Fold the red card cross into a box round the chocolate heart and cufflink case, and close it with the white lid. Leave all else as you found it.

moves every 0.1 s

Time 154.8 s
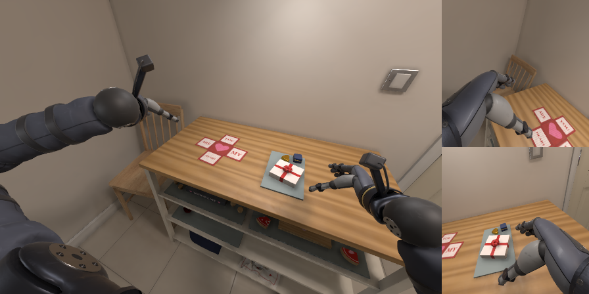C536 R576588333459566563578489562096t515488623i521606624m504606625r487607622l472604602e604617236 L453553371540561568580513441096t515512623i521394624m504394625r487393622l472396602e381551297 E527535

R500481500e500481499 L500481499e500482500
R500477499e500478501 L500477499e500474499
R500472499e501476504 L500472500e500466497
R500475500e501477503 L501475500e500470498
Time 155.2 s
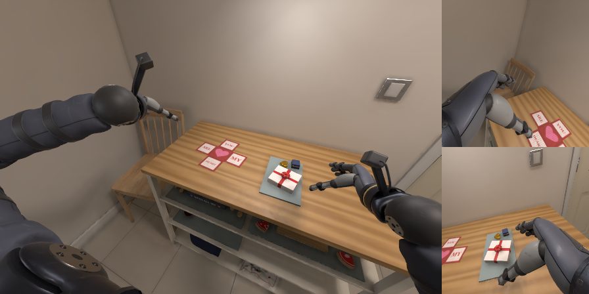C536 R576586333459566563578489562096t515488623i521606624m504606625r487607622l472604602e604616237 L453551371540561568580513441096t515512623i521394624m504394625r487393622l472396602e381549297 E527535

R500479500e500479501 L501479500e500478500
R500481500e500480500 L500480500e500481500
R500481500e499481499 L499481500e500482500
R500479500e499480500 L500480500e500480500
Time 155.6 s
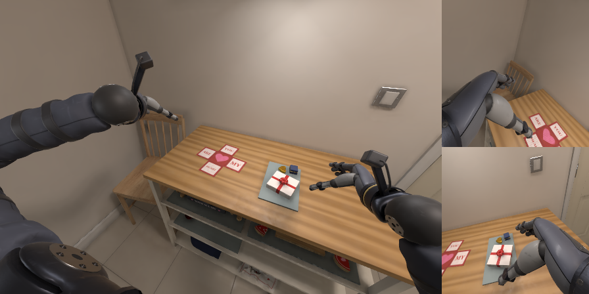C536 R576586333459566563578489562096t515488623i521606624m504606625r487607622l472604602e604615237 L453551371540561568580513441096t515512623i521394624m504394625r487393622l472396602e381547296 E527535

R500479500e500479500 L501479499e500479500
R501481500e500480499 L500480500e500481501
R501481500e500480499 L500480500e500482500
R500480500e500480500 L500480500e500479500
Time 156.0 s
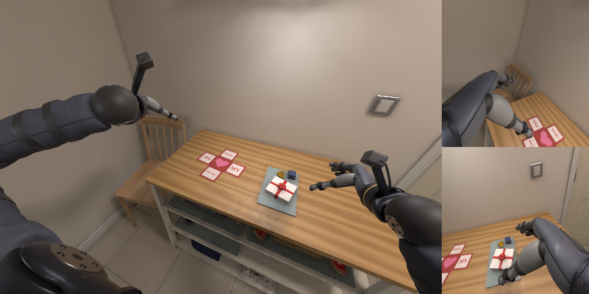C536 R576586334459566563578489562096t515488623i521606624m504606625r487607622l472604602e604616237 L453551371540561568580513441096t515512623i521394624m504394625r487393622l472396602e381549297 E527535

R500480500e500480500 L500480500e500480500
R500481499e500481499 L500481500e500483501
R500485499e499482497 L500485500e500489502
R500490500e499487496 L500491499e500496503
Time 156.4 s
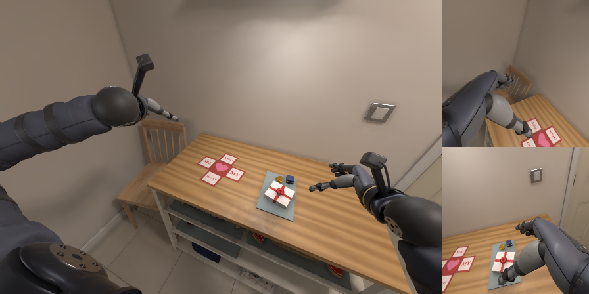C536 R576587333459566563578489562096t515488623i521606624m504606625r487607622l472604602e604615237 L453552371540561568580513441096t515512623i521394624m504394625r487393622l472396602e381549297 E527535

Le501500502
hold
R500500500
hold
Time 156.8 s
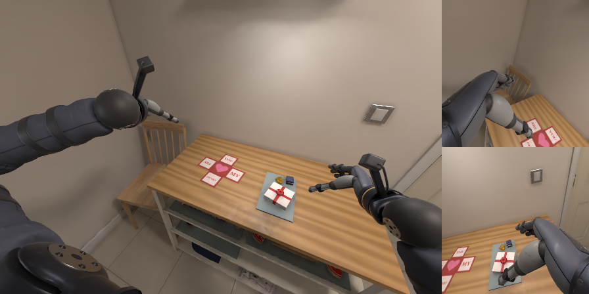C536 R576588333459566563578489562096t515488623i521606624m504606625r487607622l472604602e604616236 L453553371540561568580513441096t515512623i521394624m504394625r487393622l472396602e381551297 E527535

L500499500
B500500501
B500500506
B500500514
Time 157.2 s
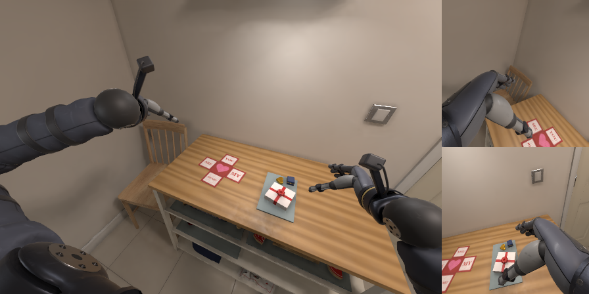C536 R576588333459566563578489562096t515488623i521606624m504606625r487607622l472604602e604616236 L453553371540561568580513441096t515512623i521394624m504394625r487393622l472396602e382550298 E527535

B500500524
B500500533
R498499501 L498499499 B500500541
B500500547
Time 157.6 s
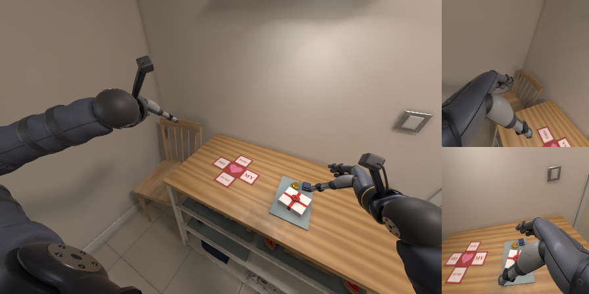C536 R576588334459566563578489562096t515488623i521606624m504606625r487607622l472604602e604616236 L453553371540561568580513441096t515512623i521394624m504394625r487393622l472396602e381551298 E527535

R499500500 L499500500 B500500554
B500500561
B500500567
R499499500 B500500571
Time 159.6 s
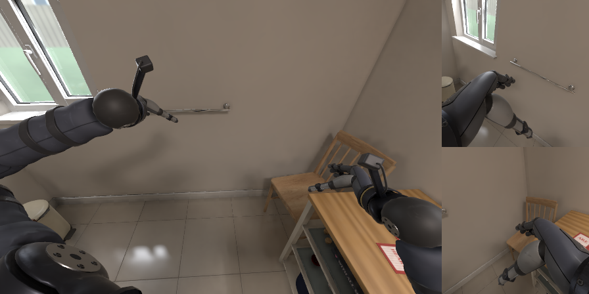C536 R576588334459566563578489562096t515488623i521606624m504606625r487607622l472604602e604616237 L453553371540561568580513441096t515512623i521394624m504394625r487393622l472396602e382553298 E527535

B500500513
R502500499 L502500500
B503500494
B509500482
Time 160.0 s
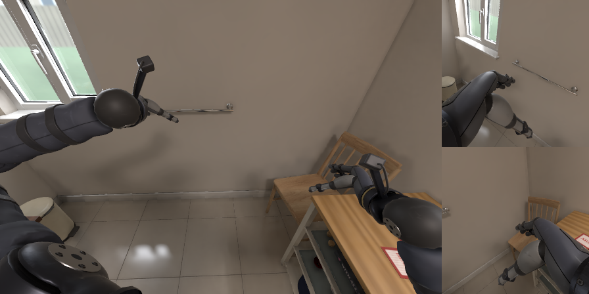C536 R576588334459566563578489562096t515488623i521606624m504606625r487607622l472604602e604616236 L453553371540561568580513441096t515512623i521394624m504394625r487393622l472396602e382550298 E527535

B515500470
L503502503 B520499460
L503501503 B525499451
R502500500 L503500501 B530499444
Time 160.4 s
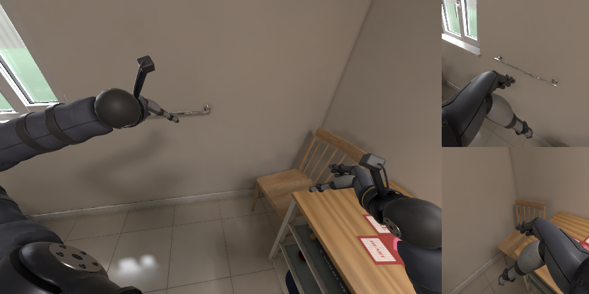C536 R576588333459566563578489562096t515488623i521606624m504606625r487607622l472604602e603616237 L453553371540561568580513441096t515512623i521394624m504394625r487393622l472396602e379549293 E527535

R502500499 B533498437
B536498429
R502501500 B538497426
L502499500 B540497424
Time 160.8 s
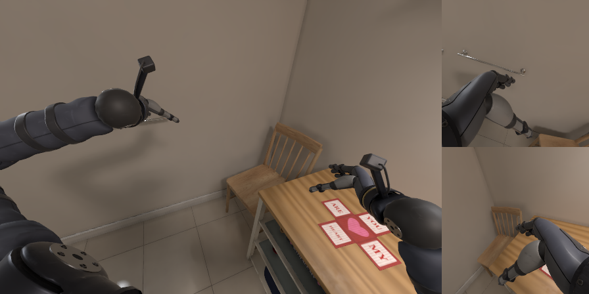C536 R577588333459566563578489562096t515488623i521606624m504606625r487607622l472604602e603616237 L453553371540561568580513441096t515512623i521394624m504394625r487393622l472396602e378547291 E527535

B541497423
B540497424
B538497426
B536497430
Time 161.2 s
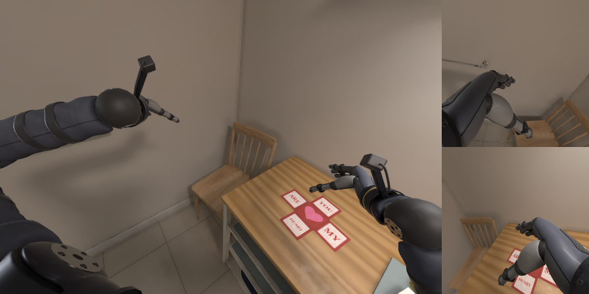C536 R576588333459566563578489562096t515488623i521606624m504606625r487607622l472604602e602616236 L453553371540562568580513441096t515512623i521394624m504394625r487393622l472396602e378547291 E527535

B534498437
B530498444
R499499499 B526498451
B521499460
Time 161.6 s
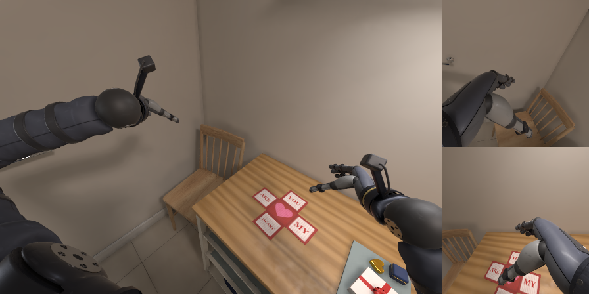C536 R576588333459566563578489562096t515488623i521606624m504606625r487607622l472604602e603616236 L453553371540562568580513441096t515512623i521394624m504394625r487393622l472396602e379546293 E527535

L498499498 B516499472
R498499499 B510499481
hold
R498499499 L497500498
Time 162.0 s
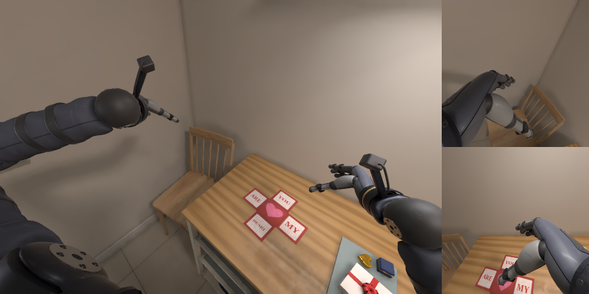C536 R576588333459566563578489562096t515488623i521606624m504606625r487607622l472604602e603616235 L453553371540562568580513441096t515512623i521394624m504394625r487393622l472396602e381548296 E527535

hold
R499499500
hold
hold
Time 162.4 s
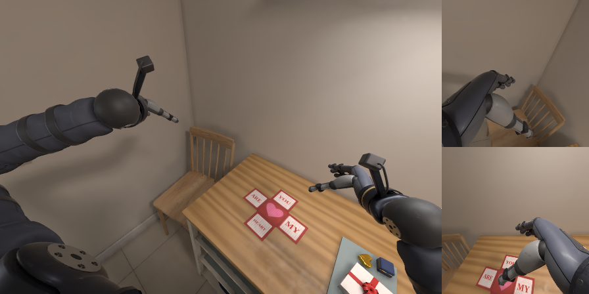C536 R576588334459566563578489562096t515488623i521606624m504606625r487607622l472604602e604616236 L453553371540561568580513441096t515512623i521394624m504394625r487393622l472396602e381551297 E527535

hold
hold
hold
hold
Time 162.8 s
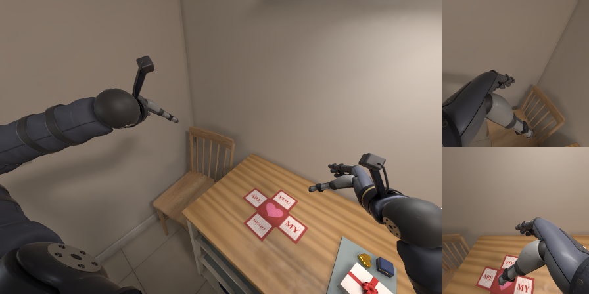C536 R576588334459566563578489562096t515488623i521606624m504606625r487607622l472604602e604616236 L453553371540561568580513441096t515512623i521394624m504394625r487393622l472396602e381551297 E527535

B500500500 E499501
E484507
E455519
E421532
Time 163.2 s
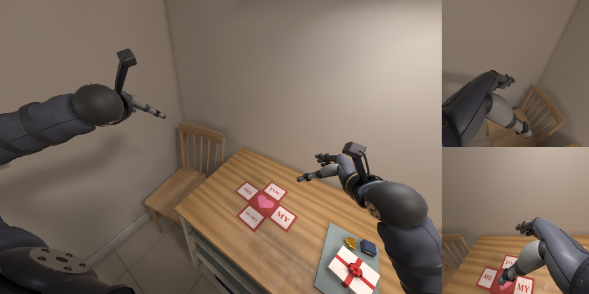C538 R569587338455566560573489567096t515488623i521606624m504606625r487607622l472604602e603615243 L444553367536561570583513446096t515512623i521394624m504394625r487393622l472396602e377550290 E524537

E395543
E385547
E395544
E422533
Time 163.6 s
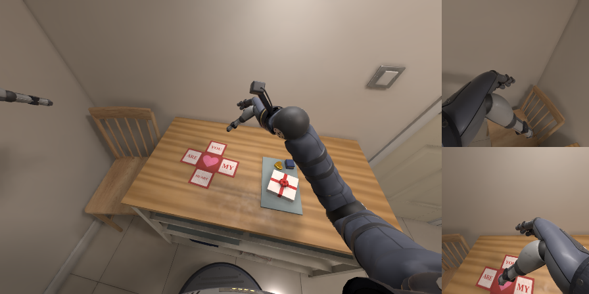C548 R512583359433566534536489593096t515488623i521606624m504606625r487607622l472604602e585611289 L387548329500561579599513489096t515512623i521394624m504394625r487393622l472396602e362546230 E497548

hold
hold
hold
hold
hold
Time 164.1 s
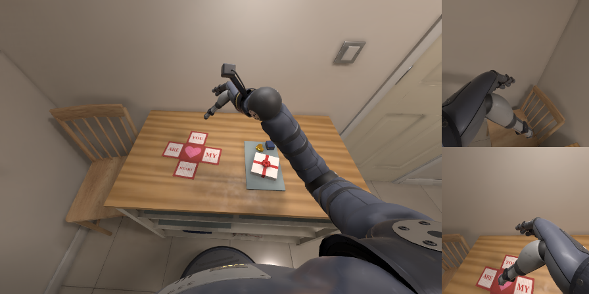C552 R493582360429566523521489597096t515488623i521606624m504606625r487607622l472604602e575610302 L373547311488561578599513504096t515512623i521394624m504394625r487393622l472396602e364544209 E488552

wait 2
Rm500499500
Ri498500500m500488501r500494501l500499500
Ri496500500m500457488r500467498l502482507
Ri495500500m502442464r502438474l505451500
Rm502456454r502444453l507437474
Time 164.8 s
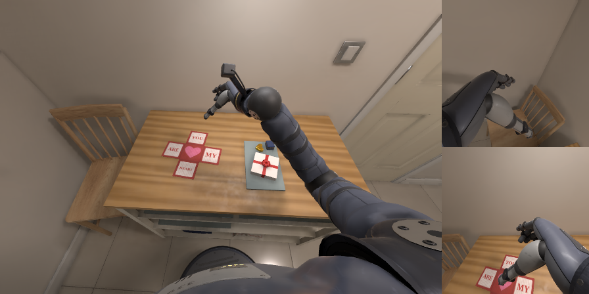C552 R493582360429566523521489597088t515488623i518605624m504576621r487585622l473594607e575610302 L373547311488561578599513505096t515512623i521394624m504394625r487393622l472396602e364544209 E488552

Ri498500500m502480465r503469452l505456455
Rl503484459
Rm500498493
Rm500499495l501500496
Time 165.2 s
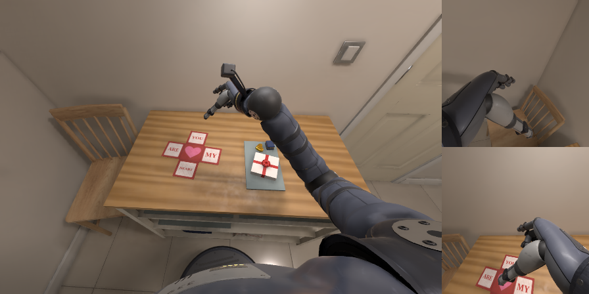C552 R493582360429566523521489597072t515488623i516605624m506544578r490540571l478539562e575610302 L373547311488561578599513505096t515512623i521394624m504394625r487393622l472396602e364544209 E488552

Rr501500498l500500498
Rl500500498 Li498500500m500512501r500507501l500501501
Rr500500498 Li496500500m500543488r500533498l502518507
Rr500501497 Li495500500m502559464r502561474l505549500
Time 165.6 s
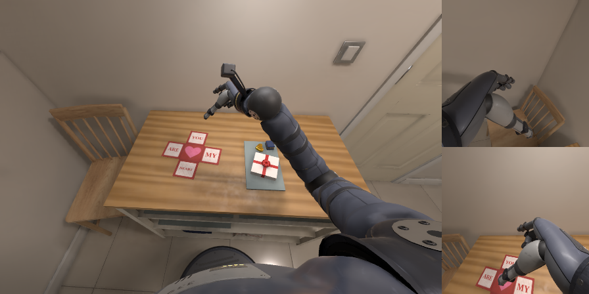C552 R493582360429566523521489597072t515488623i516605624m506543574r490540569l479539560e575610302 L373547311488561578599513505094t515512623i519394624m504411625r487404623l472400605e364544209 E488552

Rr500500498 Lm502544454r502555453l507563474
Li498500500m502520465r504531452l505544454
Rr500500499 Lr502506471
Lm500502493r500501488l501501482
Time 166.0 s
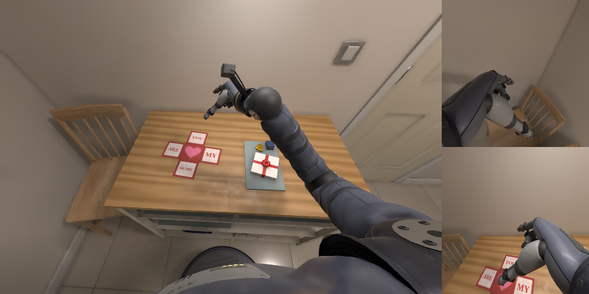C552 R493582360429566523521489597072t515488623i516605624m506543574r490540567l479539560e575610302 L373547311488561578599513505071t515512623i516395624m506456579r490460572l478462567e364544209 E488552

Lm500501495r500500494l501500493
Ll501500496
Ll500499497e501493497
Le503484494
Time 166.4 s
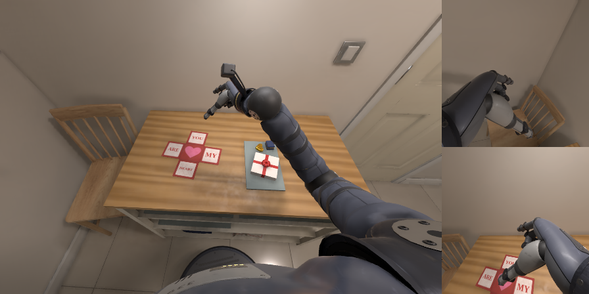C552 R493582360429566523521489597072t515488623i516605624m506543574r490540566l479539560e575610302 L373547311488561578599513504071t515512623i516395624m506457574r490460566l479461560e364543209 E488552

R501501500t500504501i500497501 L499502501499501500500t500496501i500503501e504481491
R501506500499500498500t500505501i500495501l500500499 L495513508495505499500t500495501i500505501l500500499e503488493
R501510501498500497500t500503501i500497501 L490523515492508497500t500497501i500503501e500501499
R501512502498500496500 L487528519490510496500e498510505
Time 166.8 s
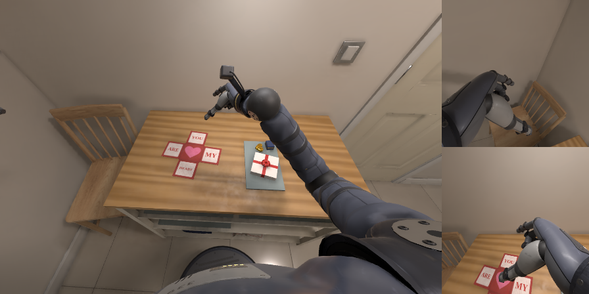C552 R493583360430568523521489597066t515492624i516601625m506543574r490540566l478539559e575610302 L372551314493565575599512499065t515508624i516399625m506457574r490460566l478461559e365539207 E488552

R501514502498500495500 L486530520489510497500e494535514
R502514501498500495500l501500501 L488530520489510497500l501500500e493565527
R503515501498500495500 L492531521490510497500e498562531
R502517501498500495500 L498531523491512498500e502541526
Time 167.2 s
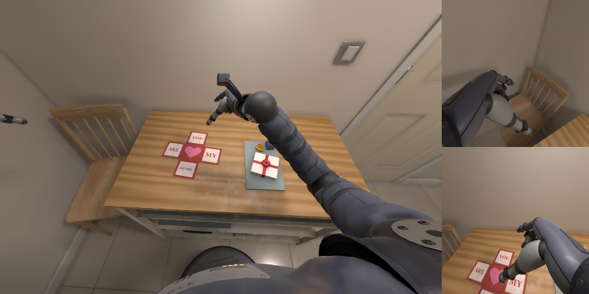C552 R494590361435573521520491597066t515491624i516602625m506543574r490540566l479539560e577610301 L367565322508577564598504482066t515509624i516398625m506457574r490460566l479461559e363560216 E488552

R503519502498500495500 L502531522492514499500e503526518
R504520502497500494500 L506531522493516499500e503520515
R503521501497500493500 L509532523493517499500
R502520502497500493500 L510534525493516499500
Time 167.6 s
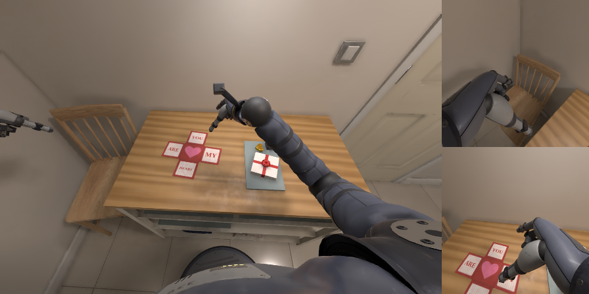C552 R495600361443580517519493598066t515492624i516602625m506543574r490540566l479539560e578611300 L369581333525584548590498457066t515508624i516398625m506457574r490460566l479461559e365571225 E488552

R503521503497500493500 L513535527493516499500
R503521503497500493500 L516533526494517500500
R503521501497500493500 L520529524496517501500
R503521501497500494500 L523526522497517502500
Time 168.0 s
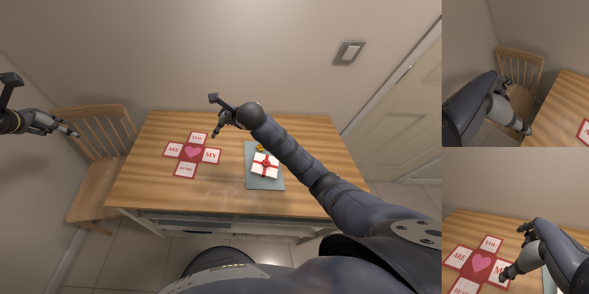C552 R497609362451586513519496598066t515492624i516602625m506543574r490540566l479539560e578611299 L377596343535588532577493436066t515508624i516398625m506457574r490460566l479461559e369580236 E488552

R503521501497500494500 L526525521498518502500
R503521502497500493500 L528525522498518502500
R502521502497500493500 L529525523498517502500
R502519502497500493500 L530524523499517502500
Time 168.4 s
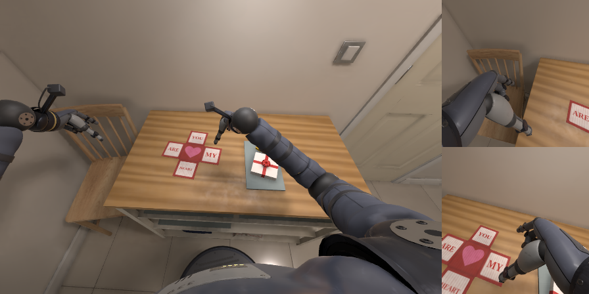C552 R498618363459591510519498598066t515492624i516602625m506543574r490540566l479539560e577611299 L387606352539590520559492420066t515508624i516398625m506457574r490460566l479461559e374586247 E488552

R502515502497500493500 L532524523499518501500
R501513501498500494500e498496504 L534521521499518502500
R501515501499500496500 L535518519501517503500
R502517501499500497500 L537515517502517504500
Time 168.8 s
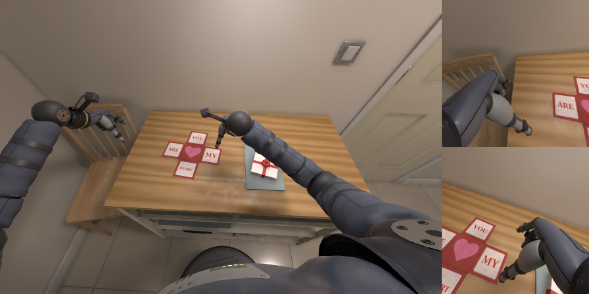C552 R499625363468595506518499598066t515492624i516602625m506543574r490540566l479539560e577611300 L402616361541591508536492407066t515508624i516398625m506457574r490460566l479461559e381591258 E488552

R502519500 L538514515502518504500
R501518500 L539513515503518503500
R501518500 L540513516503517503500
R501517500 L539512516503517504500
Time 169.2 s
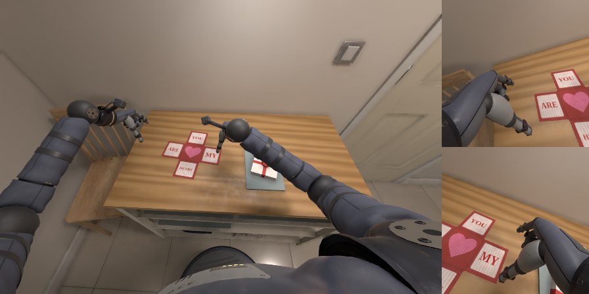C552 R500634364470595506518500598066t515492624i516602625m506543574r490540566l479539560e577613297 L421623369536593499506497400066t515508624i516398625m506457574r490460566l479461559e390593268 E488552

R500516500 L535512514502517504500
R500515500 L530515512502515503500
R500512500 L525522509502511502500
R500511500 L519528507501506501500
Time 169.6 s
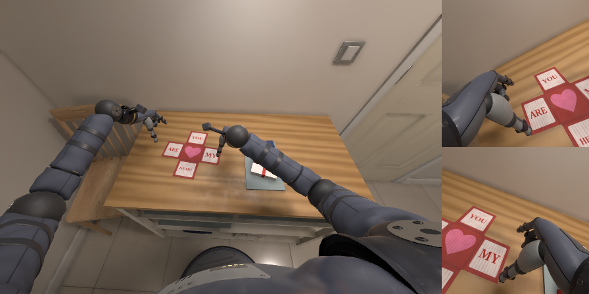C552 R500641364470595506518500598066t515492624i516602625m506543574r490540566l479539560e577615295 L434630375531595495484500401066t515508624i516398625m506457574r490460566l479461559e398595276 E488552

R500511499 L510532503
R500510499 L503531501
R500508500 L500527500
R500506500 L499519500501500500500
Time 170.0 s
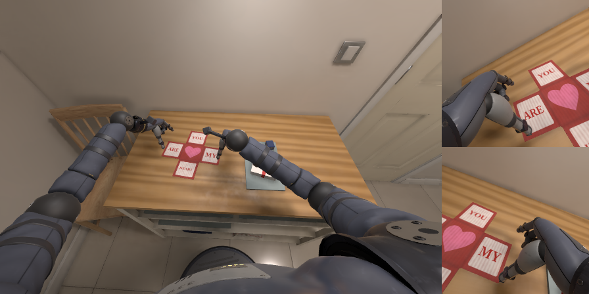C552 R500645364470595506518500598066t515492624i516602625m506543574r490540566l479539560e577616293 L437644376530595494482499402066t515508624i516398625m506457574r490460566l479461559e403599277 E488552

R500503500 L500510499
hold
hold
hold
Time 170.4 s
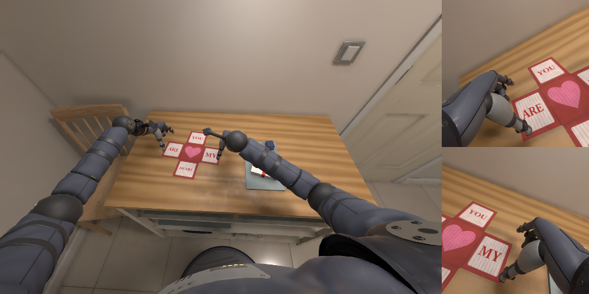C552 R500646364470595506518500598066t515492624i516602625m506543574r490540566l479539560e577616293 L437646375530595495482500402066t515508624i516398625m506457574r490460566l479461559e404600276 E488552

R496507496 L496507496
R492515493500499500500 L492514492
R492517493e498504496 L491516491500499500500e494504491
R493514494 L492514493
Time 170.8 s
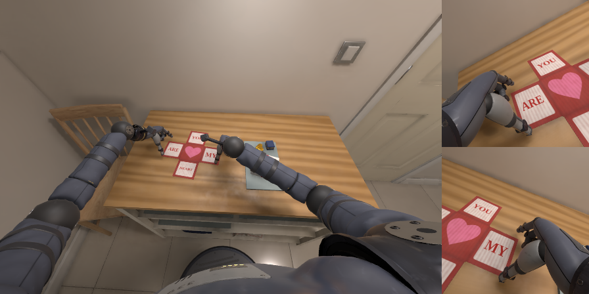C552 R497652361470595505518500598066t515492624i516602625m506543574r490540566l479539560e576618292 L434652372530595495482500402066t515508624i516398625m506457574r490460566l479461559e402601273 E488552

R496512497 L495513496
R498511498 L499511498
R500508500 L501508499
R501505500 L500505500
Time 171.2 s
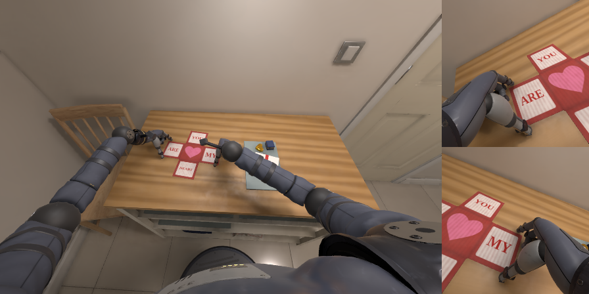C552 R496656361470595505517500598066t515492624i516602625m506543574r490540566l479539560e575619290 L433656372530595495482500402066t515508624i516398625m506457574r490460566l479461559e402603272 E488552

L500502500
R500501500
Li499500500
R500500500
Rt500504500i500495500 Lt500496500i500505500
Rt500512500i500488500 Lt500488500i500512500
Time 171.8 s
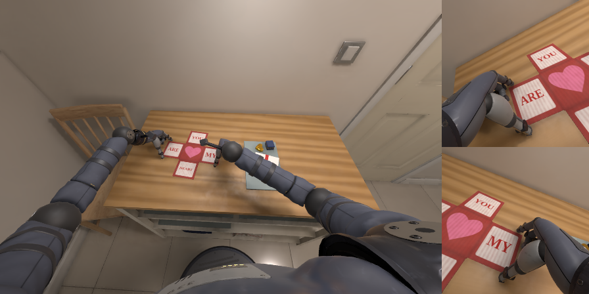C552 R496656361470595505517500598065t515492624i516601625m506543574r490540566l479539560e575619290 L433656372530595495482500402065t515508624i515399625m506457574r490460566l479461559e403603272 E488552

Rt500512500i500487500 Lt500488500i500513500
Rt499505500i499498500 Lt499495500i500502500
Rt499508501i499492501m500500499r500500499l500500499 Lt499491501i500508501m500500499r500500499
Rt499513501i500488501m500500497r500500497l500500497 Lt499487501i500513501m500500497r500500497l500500498
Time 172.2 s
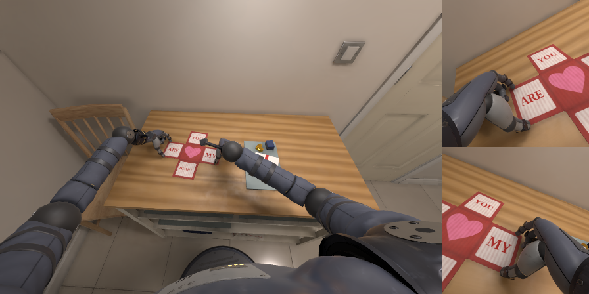C552 R496656361470595505517500598052t516500624i515591626m506543574r490540566l479539560e575619290 L433656372530595495483500402052t516500624i515408625m506457574r490460566l479461559e403603273 E488552

Rt500514500i501486500 Lt499486500i500514500
Rt500515500i501486500m500500497r500500497l501500497 Lt500485500i501514500m500500497r500500497l500500497
Rt500516500i501485500m501500497r500500497l501500497 Lt500484500i501515500m500500497r500500497
Rt500517500i501484499m501500497r500500497 Lt500482500i501516500m501500497l501499498
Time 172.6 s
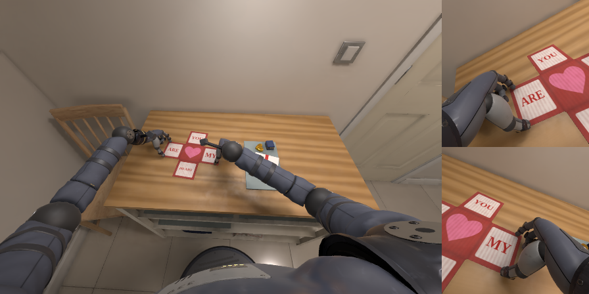C552 R496656361470595505518500598051t516501624i515590626m506543569r490540561l479539555e575619290 L433656372530595495483500402050t516499624i515410626m506457569r490460562l479461556e403603273 E488552

Rt500519500i501482499m500500497r500500497l500500498 Lt500481500i501518499m501500497r500500497l501499498
Rm500500497r500500497l500501498
Lm500500497r500499497l500500498
R500501500m500500497r499501498l500501498 L500501500
R499497500500500497500 L501497500500500503500m500500497r500499498l500500498
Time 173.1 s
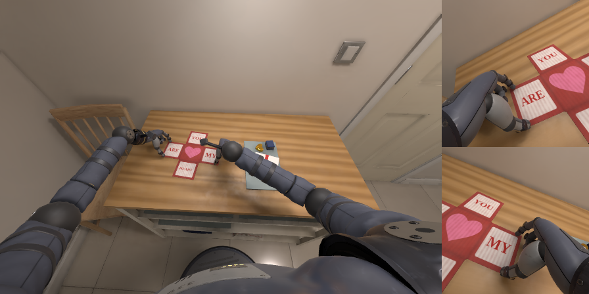C552 R496656361470595505518500598051t516501624i516590625m506543565r490540558l479540552e575619290 L433656372530595495483500402050t516499624i516410625m507457565r490459558l479460553e403603272 E488552

R498492501499500495500 L502492500501500505500
R497488501499500494500m500501498r500501499l500501499 L503488500502500506500
R497487500499500493500 L504487499501500507500m500499499r500499499l500499499
R497488498499500493500 L504487499501500507500
